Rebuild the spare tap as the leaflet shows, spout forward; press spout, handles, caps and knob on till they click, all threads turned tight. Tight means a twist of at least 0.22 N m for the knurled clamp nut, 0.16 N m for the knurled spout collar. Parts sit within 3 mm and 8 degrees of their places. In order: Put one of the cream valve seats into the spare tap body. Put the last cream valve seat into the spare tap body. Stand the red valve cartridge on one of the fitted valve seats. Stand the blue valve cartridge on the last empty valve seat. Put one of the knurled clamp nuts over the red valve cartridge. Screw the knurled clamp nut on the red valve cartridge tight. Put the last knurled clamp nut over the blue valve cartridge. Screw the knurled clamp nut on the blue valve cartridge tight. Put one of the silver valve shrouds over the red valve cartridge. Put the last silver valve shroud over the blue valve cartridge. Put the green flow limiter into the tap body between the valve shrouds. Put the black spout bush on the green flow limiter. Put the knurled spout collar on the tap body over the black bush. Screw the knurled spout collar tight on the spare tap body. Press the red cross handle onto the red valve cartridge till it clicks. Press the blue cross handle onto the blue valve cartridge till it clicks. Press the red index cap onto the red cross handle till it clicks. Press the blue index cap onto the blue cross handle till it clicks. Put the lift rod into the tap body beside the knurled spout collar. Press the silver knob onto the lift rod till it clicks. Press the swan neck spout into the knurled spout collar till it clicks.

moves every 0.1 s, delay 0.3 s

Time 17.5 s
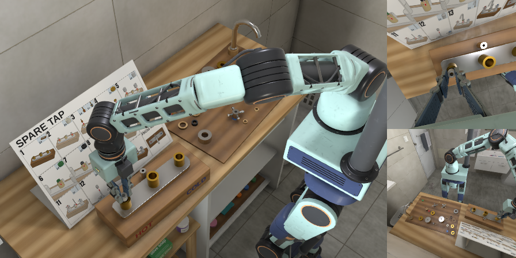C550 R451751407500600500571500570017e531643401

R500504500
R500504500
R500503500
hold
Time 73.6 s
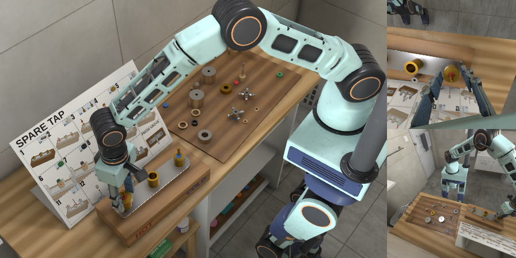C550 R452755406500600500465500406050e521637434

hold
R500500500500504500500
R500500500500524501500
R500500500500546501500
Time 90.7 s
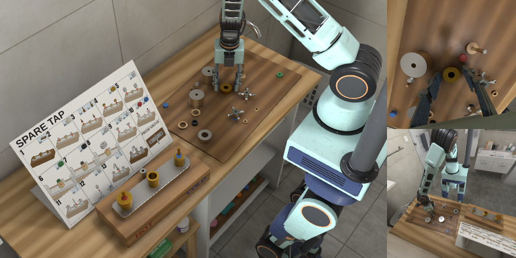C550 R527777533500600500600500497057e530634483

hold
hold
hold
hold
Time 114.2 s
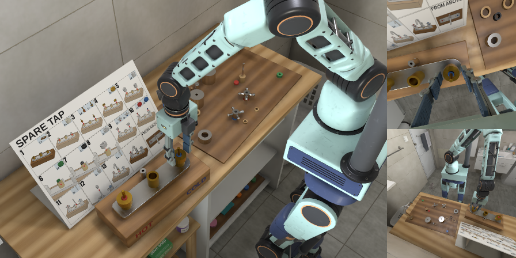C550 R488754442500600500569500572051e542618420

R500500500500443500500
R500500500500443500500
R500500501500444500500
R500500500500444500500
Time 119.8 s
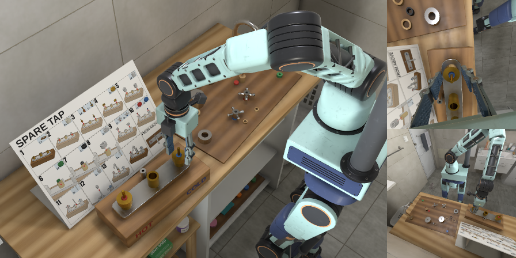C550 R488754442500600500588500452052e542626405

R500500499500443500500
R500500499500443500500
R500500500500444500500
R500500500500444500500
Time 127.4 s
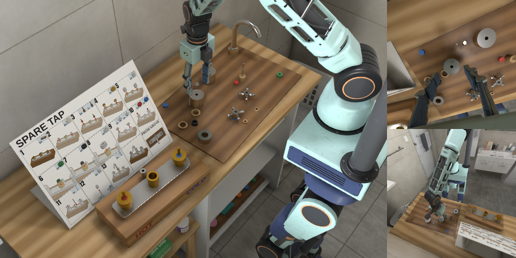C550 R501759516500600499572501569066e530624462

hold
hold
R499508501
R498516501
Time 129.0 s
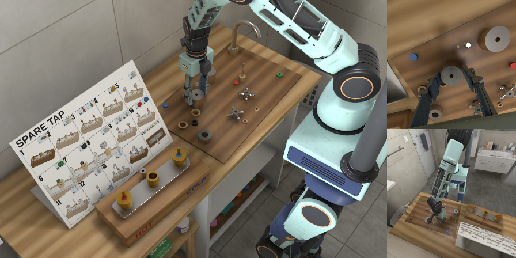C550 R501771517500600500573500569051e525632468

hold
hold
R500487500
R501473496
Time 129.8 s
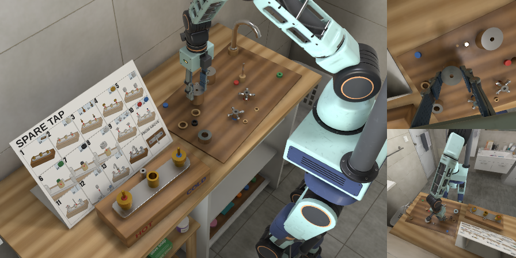C550 R501764515500600500573500569048e527628466

R486486448e509490462
R481486450e509493466
R478486452e508496469
R476486452e508498471
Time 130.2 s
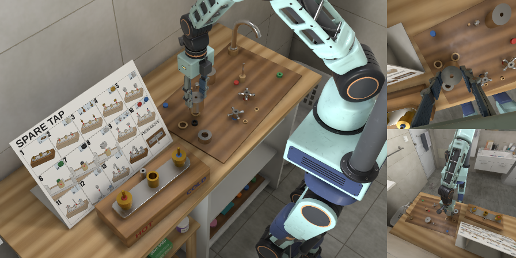C550 R500755497500600501573500569048e535618451

R475485452e507499473
R474485453e506501474
R473486454
R473486454
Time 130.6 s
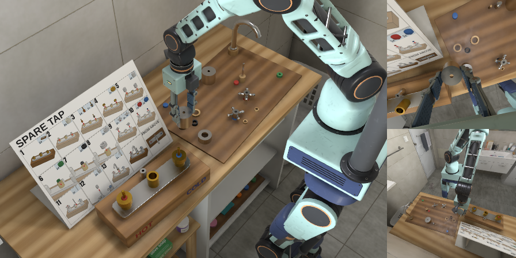C550 R491749476500600500573500569048e538616436

R473486453499499500500
R474486454
R474486454
R474486454e498511479
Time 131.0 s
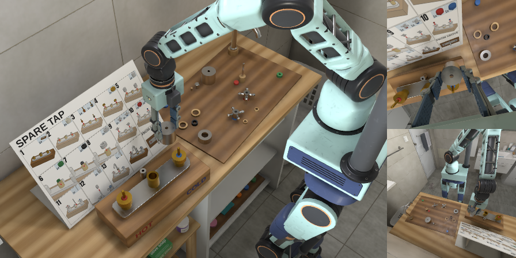C550 R477741452500600500572500569048e541617425

R473486453
R473486453
R474487455
R475490457
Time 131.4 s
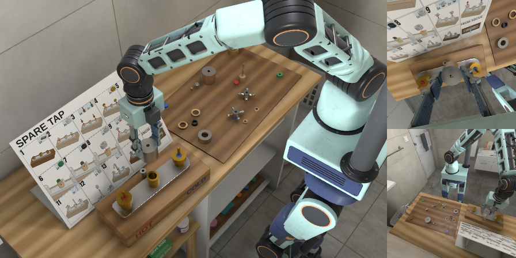C550 R466735432500600500572500569048e540621416

R479498464500500501500
R485507474
R492512486
R497511496
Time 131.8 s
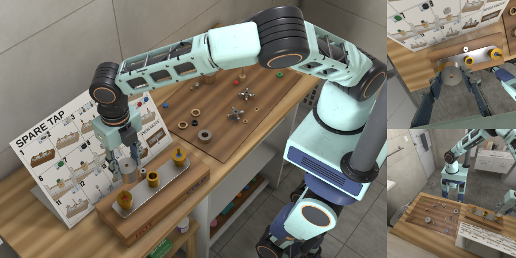C550 R454730412501600500572499569048e537628410

R500506501
hold
hold
R500500500
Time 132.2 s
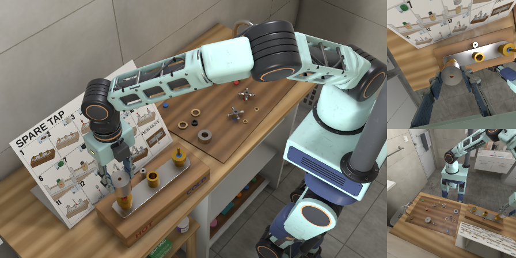C550 R451735407500600500572500569048e534634407

R500501500
R500505500
R500509499
R500514499e497508495
R500517500
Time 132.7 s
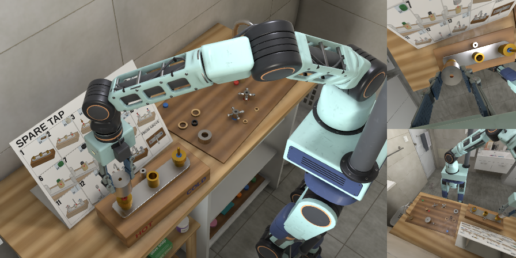C550 R451735407500600500572500569048e534634407

R500517500
R500514501
R500510500
R500506499
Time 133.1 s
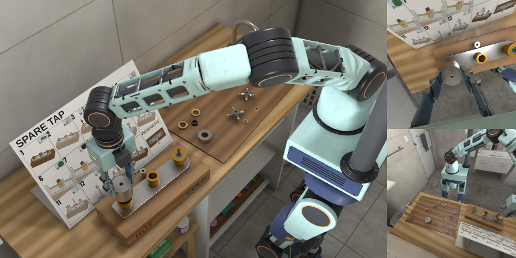C550 R451741407500600500572500569048e533637406

R500505500
R500505500
R500504500
R501504500
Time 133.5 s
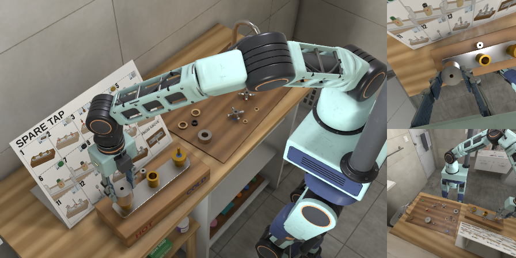C550 R451746407500600500572500569048e531638405

hold
hold
hold
R499507500
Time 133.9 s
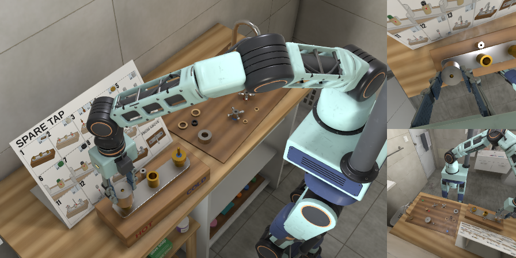C550 R451747407500600500572500569048e531639405

R499514500
R500515500
R500512500
R500508500
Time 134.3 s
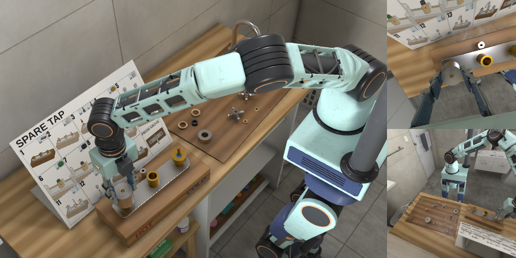C550 R451749407500600500572500569048e530640405

R500503500500499500514
R500501500
hold
hold
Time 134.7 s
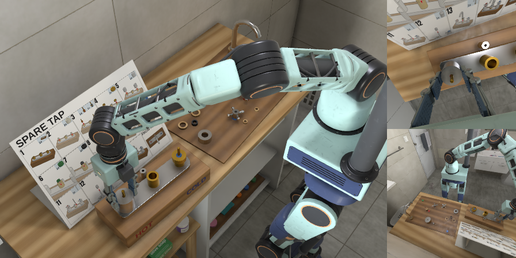C550 R451755407500600500572500569048e529643405

hold
hold
R500487500
R500473502
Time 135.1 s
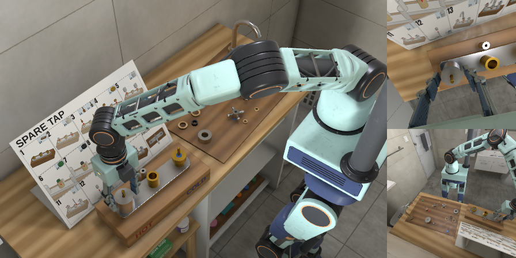C550 R451755407500600500571500570062e529643405

R501463513
R501463526500501500503e507480511
R501476541e502485515
R503493549500500499500
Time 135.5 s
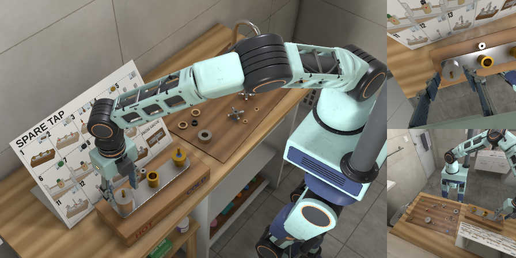C550 R451747407500600500571500570062e530640406

R508502553
R514504553
R518504551
R520504549
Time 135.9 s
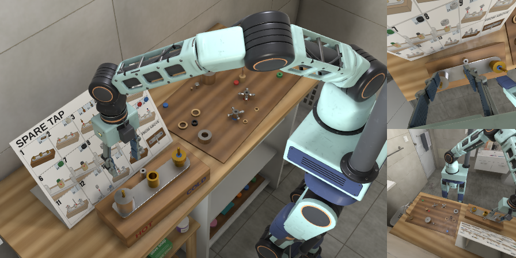C550 R452739426500600500572500569065e532632412

R523504549e503489518
R524504549e502490518
R525504549e502491520
R525504548e501492521
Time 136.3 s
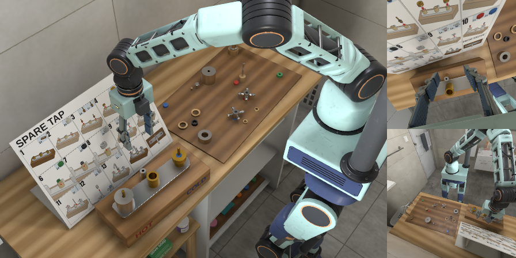C550 R461741449500600500572500570065e532626422

R525504548e501493522
R525504548e500494524
R526504549e500496524
R526504548e500497525
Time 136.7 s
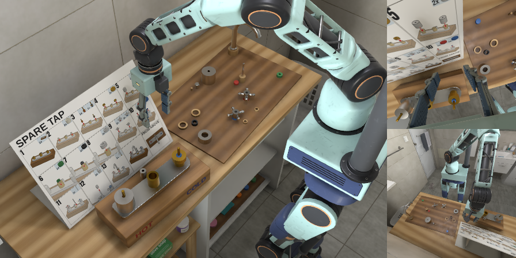C550 R472742470500600500572500570065e533622431

R526504548500500500500e499499526
R525504548
R525504548
R525504548
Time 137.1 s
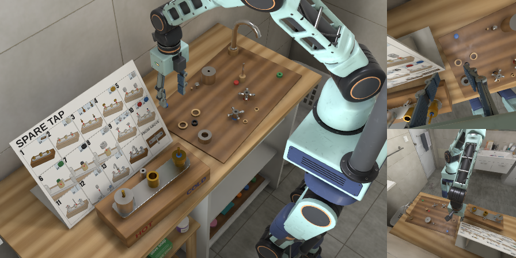C550 R483744492500600500572500570065e533620443

R525504548
R525504548
R526506548e498508529
R526508547e498511529
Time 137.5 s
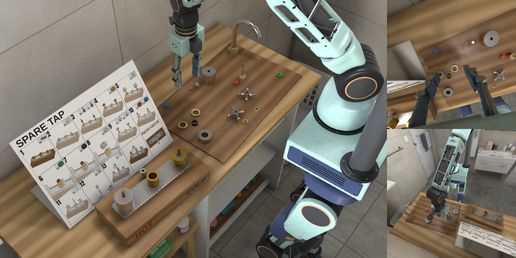C550 R494746513500600499572501570065e533620456

R524512546e499513532
R522517542e498515532
R516522531
R509524518
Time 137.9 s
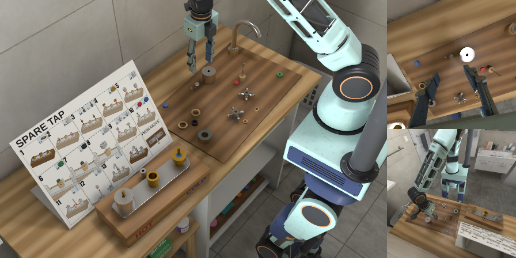C550 R505749534500600499572501570065e533624469

R504520508
R500513502
R500507499
hold
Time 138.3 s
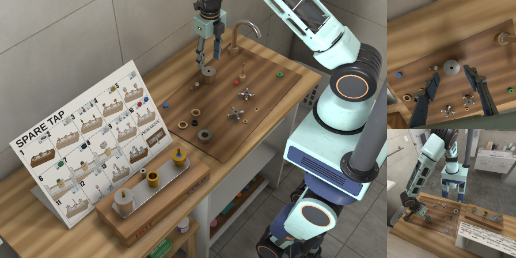C550 R512758545500600499572500570065e532631482

R500500500
hold
R500501500
R500508500
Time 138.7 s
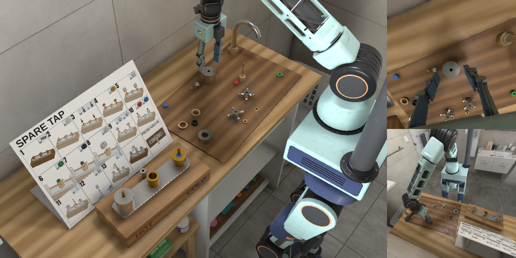C550 R512761546500600500572500570065e531633483

R499515499
R499518500
R500518499
R500514500
R500509500
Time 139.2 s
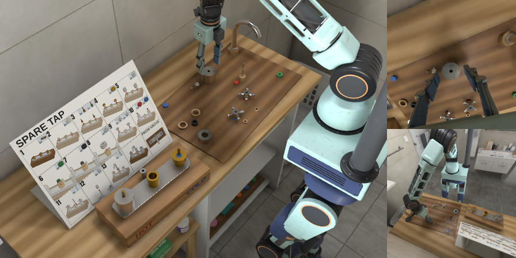C550 R512765546500600500572500570065e530635484

R500504500
hold
R500500500
R500500500500500500473
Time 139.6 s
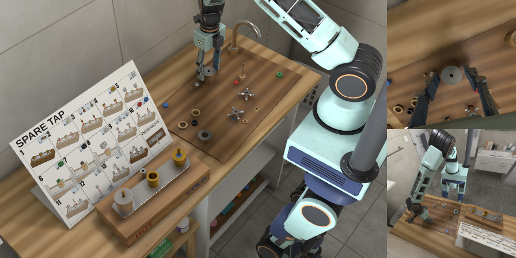C550 R512771546500600500572500570065e529638487

hold
hold
hold
hold
hold
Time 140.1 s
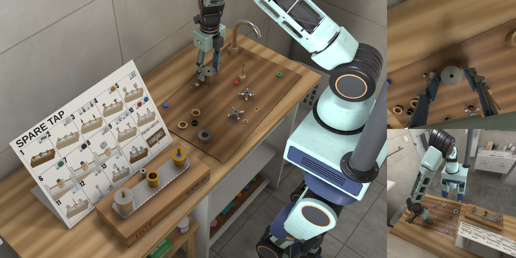C550 R512771546500600500572500570057e529638487

hold
hold
R500487499
R499474496
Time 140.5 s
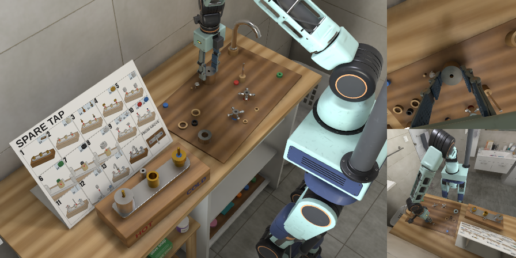C550 R512771546500600500572500570049e528638487

R496468482e505478475
R492469466e504475465
R489473455
R488479451
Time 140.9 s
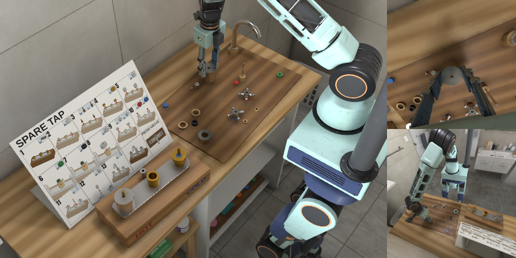C550 R511767546500600500572500570049e530634485

R488483450
R488484450
R488485449
R488485449e511486464
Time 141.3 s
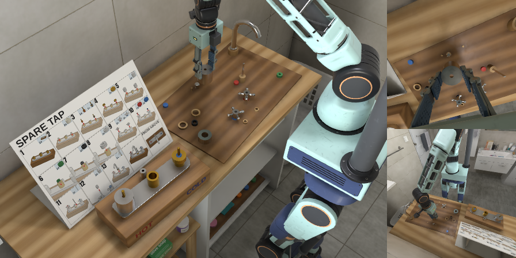C550 R507754527499600501572500570049e533623468

R488484449
R488484450
R488484450
R488484449
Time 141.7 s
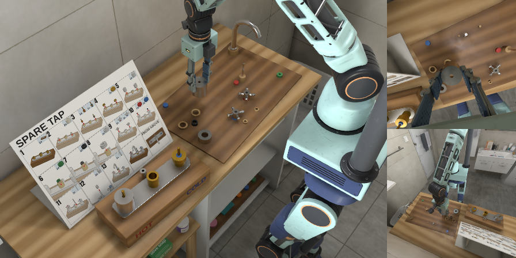C550 R502747505500600501572500570049e538615452

R488485449
R488484449e516494475
R488484450e515496476
R488485451
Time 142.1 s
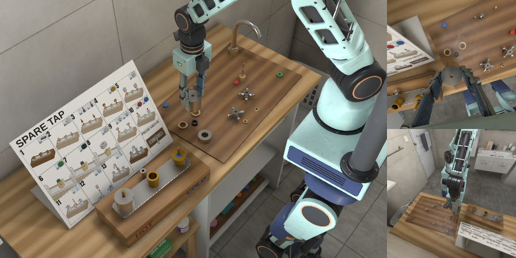C550 R497741485500600500572500570049e546610439

R488486451
R489489452
R491498461
R494507472
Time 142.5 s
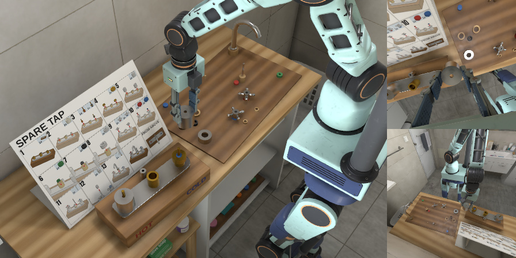C550 R491733460500600501572500570049e553608429

R496511486
R499511496
hold
R500502501
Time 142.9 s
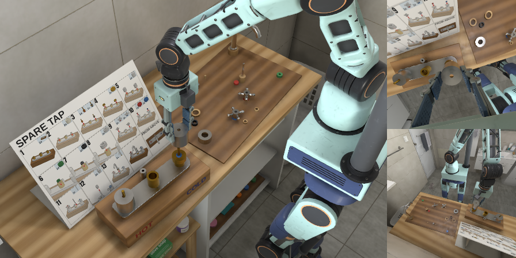C550 R487732443500600500572500570049e555609423

hold
hold
R500505500
R500510500
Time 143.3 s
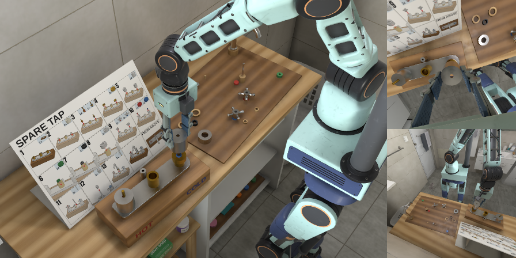C550 R487735442500600500572500570049e553610422

R500515500
R499517500
R500516500
R500514500e492507495
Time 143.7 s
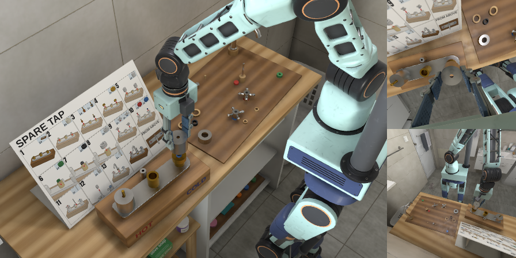C550 R487737442500600500572500570049e552611422

R500510500
R500507500
R500504500
R500504500
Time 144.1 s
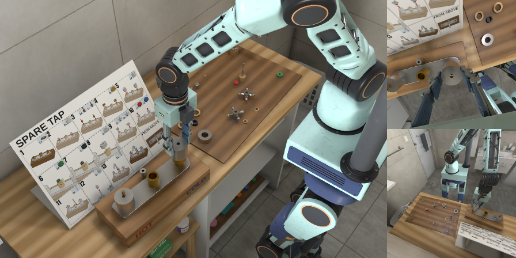C550 R487744442500600500572500570049e548614420

R500504500
R500504500
R500503500
hold
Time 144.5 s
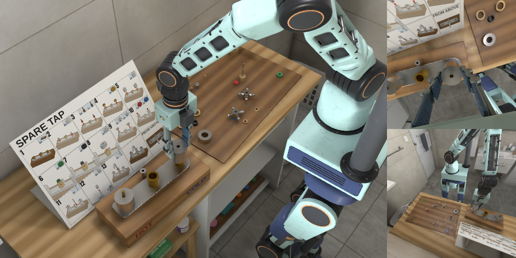C550 R487747442500600500572500570049e546615420

hold
hold
R500507500
R500514500
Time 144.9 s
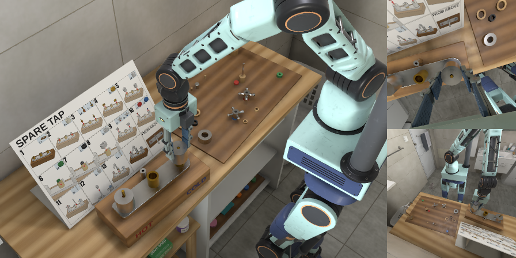C550 R487748442500600500572500570049e545616420

R500515500
R500512500
R500508500
R500503500500500500514
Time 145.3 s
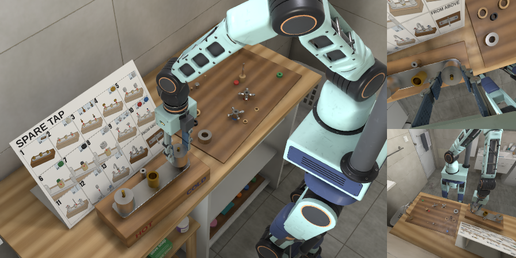C550 R487752442500600500572500570049e543617420

hold
hold
hold
R500500500
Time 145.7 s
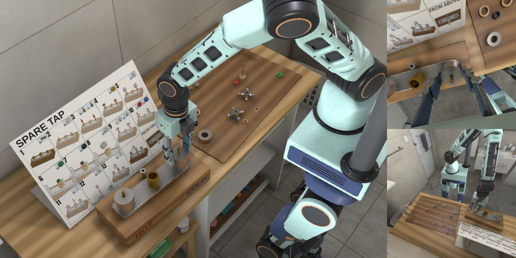C550 R487754442500600500572500570052e541619420

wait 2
R500487500
R501473502
R504464513
R508465526500500500474
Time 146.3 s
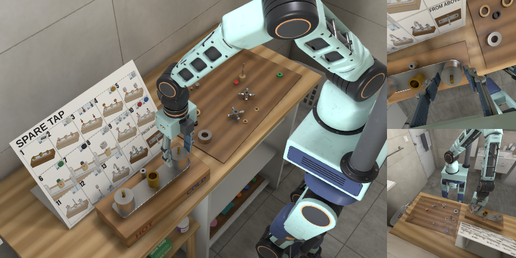C550 R487754442500600500572500570063e541619420

R512480539
R516498548e499495519
R522508549
R528510546
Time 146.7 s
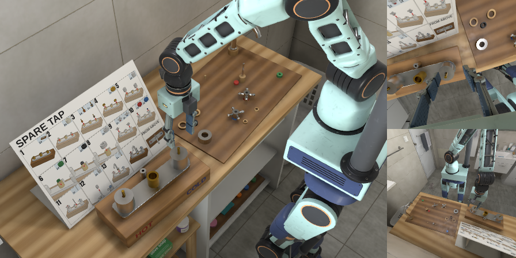C550 R489741447499600500572500570061e549611424

R532510544
R534510542
R536510541
R537510540e500498523
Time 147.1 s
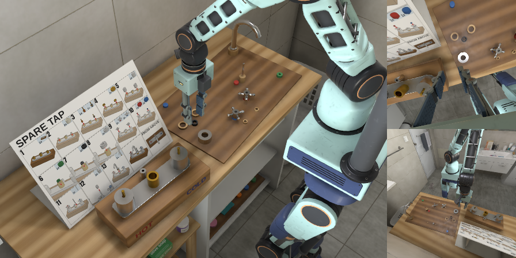C550 R500743470500600500572501570037e549609434

R537510539e499500523
R537510538e499501526
R537509539e500501529
R538509539e500503530
